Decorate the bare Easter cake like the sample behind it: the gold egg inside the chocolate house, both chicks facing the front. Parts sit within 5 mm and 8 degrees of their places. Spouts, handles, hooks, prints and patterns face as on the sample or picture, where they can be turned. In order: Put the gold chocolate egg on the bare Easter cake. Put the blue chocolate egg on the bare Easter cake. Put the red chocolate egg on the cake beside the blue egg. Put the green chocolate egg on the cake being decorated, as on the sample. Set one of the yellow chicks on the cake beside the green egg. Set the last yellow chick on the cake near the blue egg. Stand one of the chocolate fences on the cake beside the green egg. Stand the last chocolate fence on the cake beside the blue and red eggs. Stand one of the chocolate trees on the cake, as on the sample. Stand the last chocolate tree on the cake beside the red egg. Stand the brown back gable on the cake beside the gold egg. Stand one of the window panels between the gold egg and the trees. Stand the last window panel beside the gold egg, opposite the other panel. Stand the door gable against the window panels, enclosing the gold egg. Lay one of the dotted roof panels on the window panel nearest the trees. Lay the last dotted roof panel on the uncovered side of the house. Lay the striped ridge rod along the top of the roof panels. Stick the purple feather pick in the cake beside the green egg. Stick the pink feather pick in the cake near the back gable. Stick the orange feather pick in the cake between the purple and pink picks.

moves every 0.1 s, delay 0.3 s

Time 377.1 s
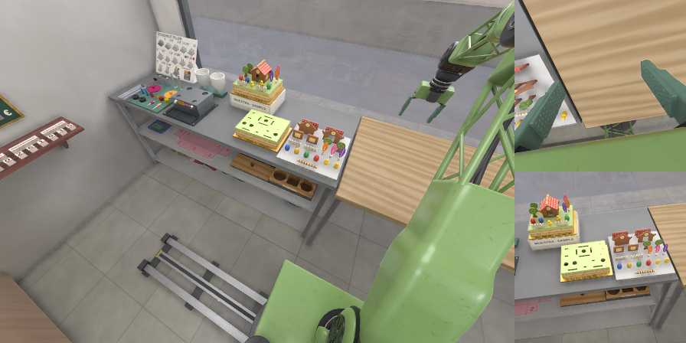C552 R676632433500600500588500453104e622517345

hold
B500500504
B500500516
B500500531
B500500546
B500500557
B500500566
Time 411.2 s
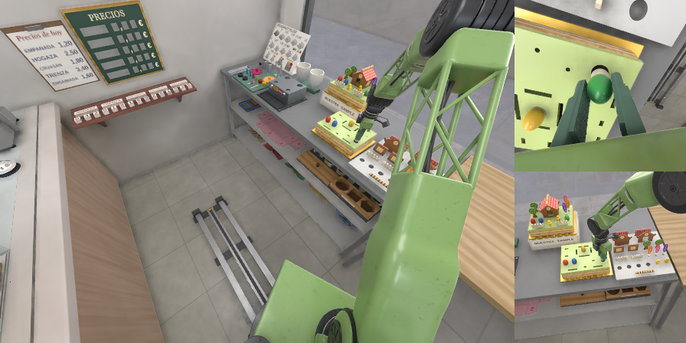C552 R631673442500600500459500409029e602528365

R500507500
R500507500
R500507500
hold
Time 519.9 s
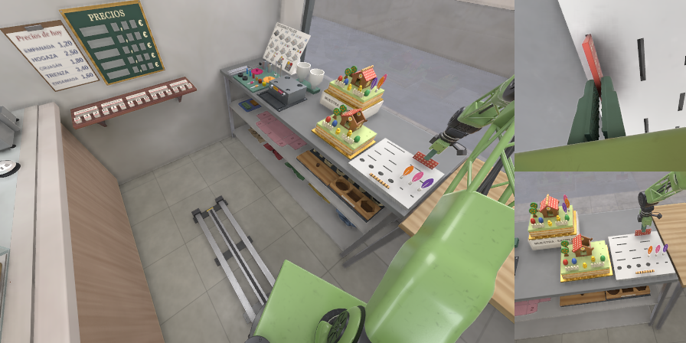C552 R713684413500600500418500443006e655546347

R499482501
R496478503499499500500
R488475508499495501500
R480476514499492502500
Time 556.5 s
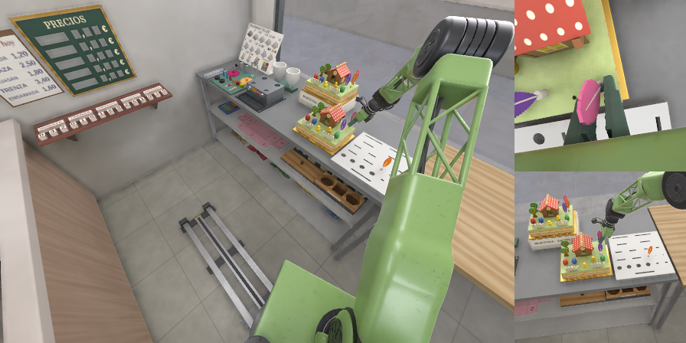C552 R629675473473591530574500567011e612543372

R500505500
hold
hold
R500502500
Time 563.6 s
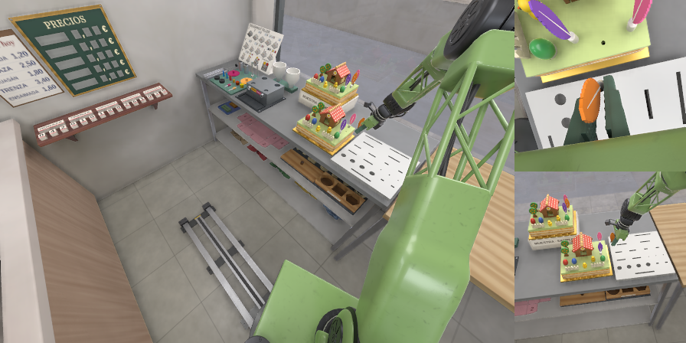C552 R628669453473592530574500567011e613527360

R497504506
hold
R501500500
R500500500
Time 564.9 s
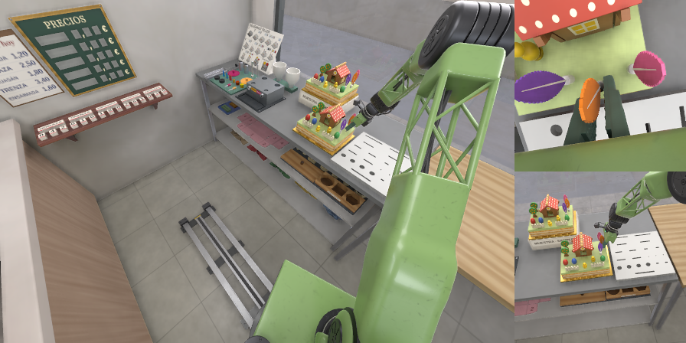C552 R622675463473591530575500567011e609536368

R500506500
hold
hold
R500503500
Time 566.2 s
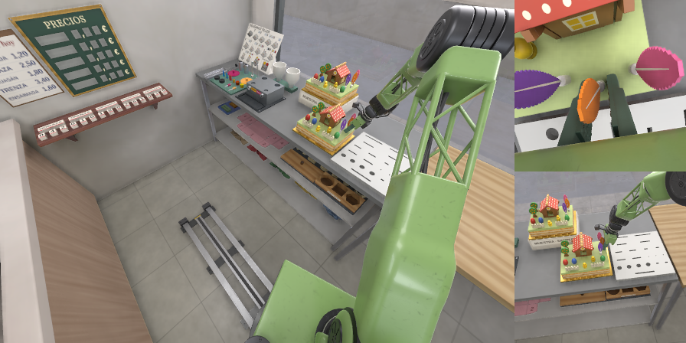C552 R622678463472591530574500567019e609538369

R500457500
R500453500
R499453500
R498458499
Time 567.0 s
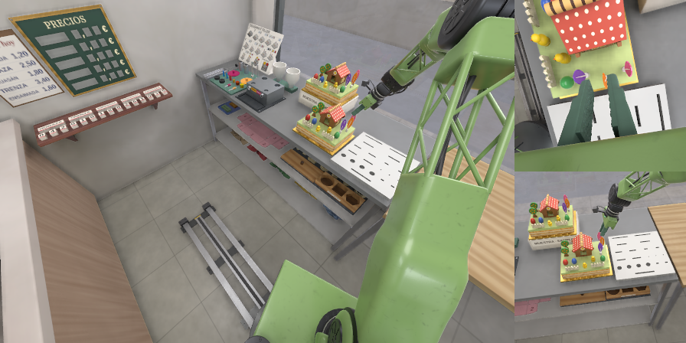C552 R622649463473591531574500567019e605522359

R474498477
R473499476
R479500481499500500500
R487500489
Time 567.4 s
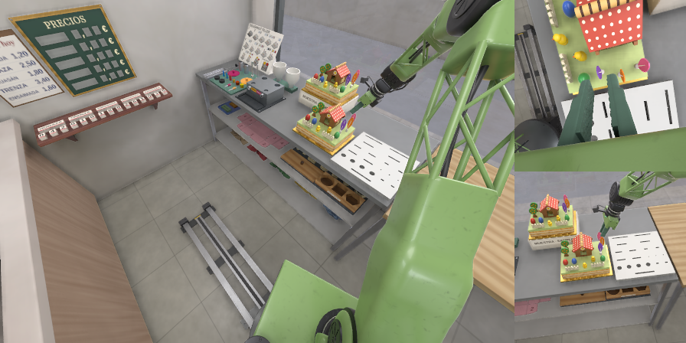C552 R615643457473591531574500567019e600514353

R494501495
hold
hold
hold
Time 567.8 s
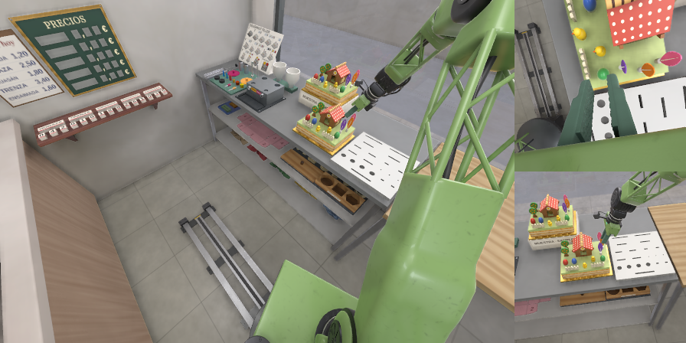C552 R607643450473591530574500567019e595508349

hold
hold
hold
hold
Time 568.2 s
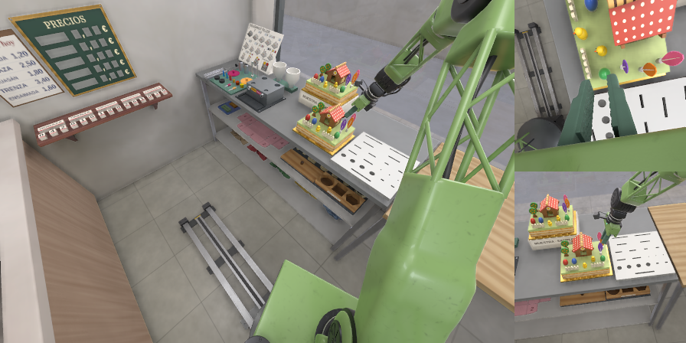C552 R607643450473591530574500567019e595508349

hold
hold
hold
hold
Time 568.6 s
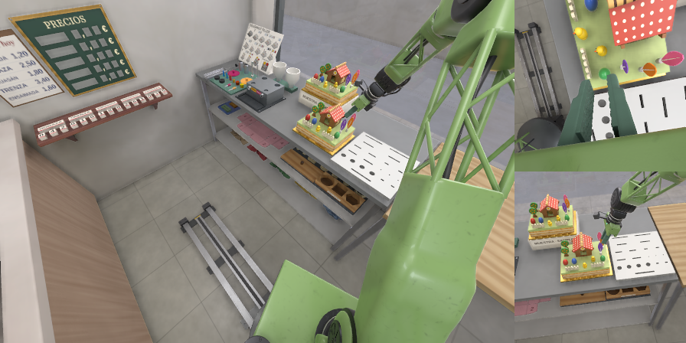C552 R607643450473591530574500567019e595508349

hold
hold
hold
hold
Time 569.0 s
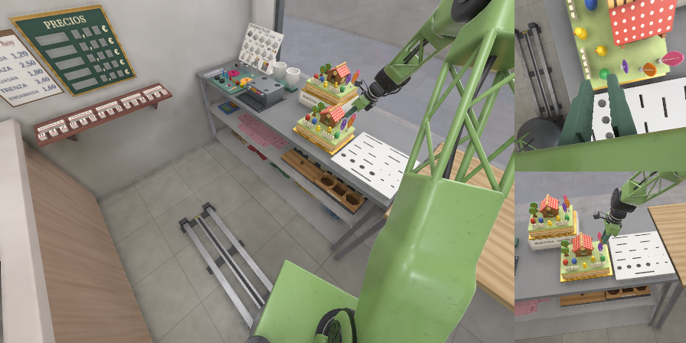C552 R607643450473591530574500567019e595508349

done
